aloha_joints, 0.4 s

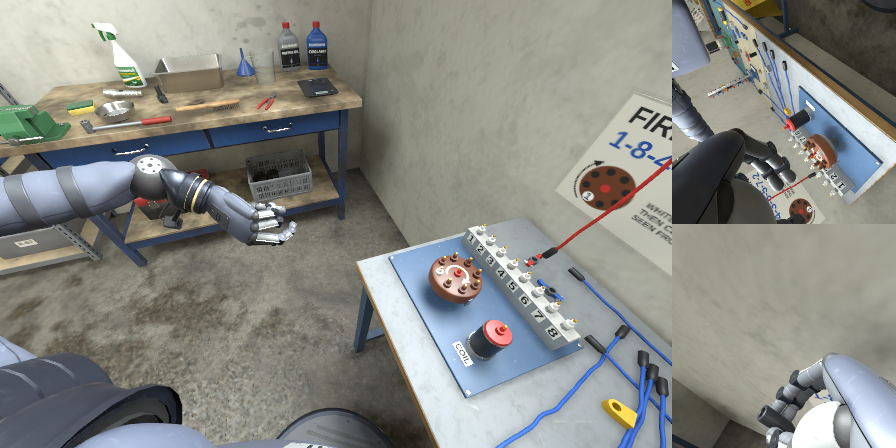R joints 83 53 -25 75 62 -81 76, 659 -428 574, 58 65 -48, 70 -71 -12, 11, tips 15 35 124, 22 61 125, 7 61 125, -10 44 56, -22 42 51. L joints -58 97 48 121 150 -44 -166, 439 204 270, 70 -60 -38, 71 67 24, 29, tips 15 -25 124, 23 -69 125, 6 -69 125, -10 -40 66, -21 -39 60. Torso joints 708. Base. Camera 127 19 639, 65 16 -74, 24 -97 0
[-1.020, 1.689, 0.830, 2.116, 2.626, -0.775, -2.893, 0.30, 0.015, -0.025, 0.124, 0.023, -0.069, 0.125, 0.006, -0.069, 0.125, -0.010, -0.040, 0.066, -0.021, -0.039, 0.060, 1.450, 0.923, -0.440, 1.317, 1.083, -1.420, 1.332, 0.11, 0.015, 0.035, 0.124, 0.022, 0.061, 0.125, 0.007, 0.061, 0.125, -0.010, 0.044, 0.056, -0.022, 0.042, 0.051, 0.708, 0.000, 0.000, 0.000]

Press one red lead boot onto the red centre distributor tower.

[-1.020, 1.689, 0.830, 2.116, 2.625, -0.776, -2.893, 0.30, 0.015, -0.025, 0.125, 0.023, -0.069, 0.125, 0.006, -0.068, 0.125, -0.010, -0.041, 0.066, -0.021, -0.039, 0.060, 1.450, 0.923, -0.440, 1.317, 1.083, -1.421, 1.332, 0.00, 0.017, 0.057, 0.115, 0.021, 0.048, 0.121, 0.005, 0.050, 0.120, -0.010, 0.043, 0.056, -0.022, 0.042, 0.051, 0.708, 0.000, 0.000, 0.000]
